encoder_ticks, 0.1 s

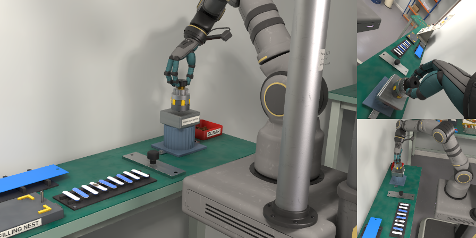R joints -1 31 -34 84 49 91 -126, 466 -81 986, -1 -1 -100, 9 100 -1, 28, tips 13 18 104, 21 58 105, 6 59 105. Torso joints 519. Base. Camera -483 821 1264, 70 -66 -28, -68 -73 3
2042,2402,1660,3005,2600,3085,616,28,13,18,104,21,58,105,6,59,105,519,0,0,2048

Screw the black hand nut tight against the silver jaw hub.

1954,2249,1602,3215,2644,2811,879,13,15,35,100,19,50,103,5,51,102,519,0,0,2048
